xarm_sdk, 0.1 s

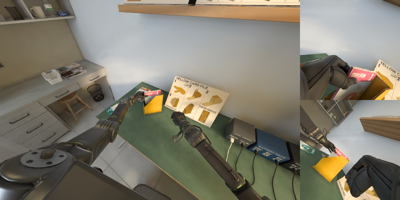R 527 38 209, 45 34 -83, 66 50 56, 0, tips 18 37 68, 15 40 104, 5 36 62, -9 33 56, -19 32 50. L 701 291 175, 50 -84 -21, -86 -50 -7, 4, tips 15 -29 105, 18 -47 105, 5 -45 104, -11 -43 101, -22 -41 91. Base. Head 22 44. Camera 130 31 734, 66 27 -70, 37 -93 0
right.set_servo_cartesian([526.8, 37.7, 209.2, 146.1, 0.0, 127.0])
right.set_gripper_position(0)
right.move_thumb(17.9, 36.7, 67.7)
right.move_index(14.6, 40.5, 104.4)
right.move_middle(4.9, 36.4, 62.2)
right.move_ring(-8.5, 33.5, 55.7)
right.move_little(-18.6, 32.2, 49.8)
left.set_servo_cartesian([701.3, 290.5, 175.0, -160.6, -76.9, -78.8])
left.set_gripper_position(39)
left.move_thumb(14.8, -29.5, 104.7)
left.move_index(17.7, -46.6, 105.0)
left.move_middle(4.7, -44.9, 104.5)
left.move_ring(-10.5, -43.2, 101.5)
left.move_little(-22.0, -40.7, 91.5)
base.move(0.0, 0.0, 0.0)
head.move(21.9, 44.4)

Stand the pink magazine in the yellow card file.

right.set_servo_cartesian([526.9, 38.0, 209.3, 146.1, 0.0, 127.0])
right.move_thumb(18.0, 37.7, 67.9)
right.move_index(14.6, 40.6, 104.4)
right.move_middle(4.9, 36.2, 62.7)
right.move_ring(-8.6, 33.5, 55.7)
right.move_little(-18.5, 32.2, 49.7)
left.set_servo_cartesian([701.1, 290.5, 174.6, -163.1, -77.1, -76.4])
left.set_gripper_position(56)
left.move_thumb(13.8, -28.5, 103.7)
left.move_index(17.7, -48.6, 105.0)
left.move_middle(5.7, -46.9, 104.5)
left.move_ring(-10.5, -46.2, 101.5)
left.move_little(-23.0, -43.7, 91.5)
base.move(0.0, -0.1, 0.0)
